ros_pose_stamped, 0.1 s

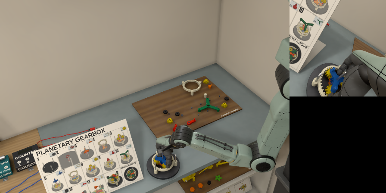R 329 400 60, -9 9 -99, 99 12 -8, 39, tips 20 16 148, 20 96 150, 8 53 88, -13 48 79. Base. Camera -620 694 1271, 75 -18 -64, -30 -95 -8
pose: {position: {x: 0.3292, y: 0.4001, z: 0.0595}, orientation: {x: -0.661, y: -0.747, z: -0.006, w: 0.064}}
gripper: {position: 0.0386}
thumb: {thumb_x: 0.0198, thumb_y: 0.0165, thumb_z: 0.1485}
index: {index_x: 0.0197, index_y: 0.0959, index_z: 0.1499}
middle: {middle_x: 0.0081, middle_y: 0.0526, middle_z: 0.0880}
ring: {ring_x: -0.0133, ring_y: 0.0482, ring_z: 0.0786}
base: {forward: 0.0000, left: 0.0000, turn_left: 0.000}

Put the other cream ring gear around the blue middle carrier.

pose: {position: {x: 0.3294, y: 0.3997, z: 0.0694}, orientation: {x: -0.661, y: -0.747, z: -0.006, w: 0.064}}
gripper: {position: 0.0388}
thumb: {thumb_x: 0.0198, thumb_y: 0.0164, thumb_z: 0.1485}
index: {index_x: 0.0198, index_y: 0.0960, index_z: 0.1499}
middle: {middle_x: 0.0081, middle_y: 0.0526, middle_z: 0.0891}
ring: {ring_x: -0.0133, ring_y: 0.0483, ring_z: 0.0789}
base: {forward: 0.0001, left: 0.0000, turn_left: 0.000}
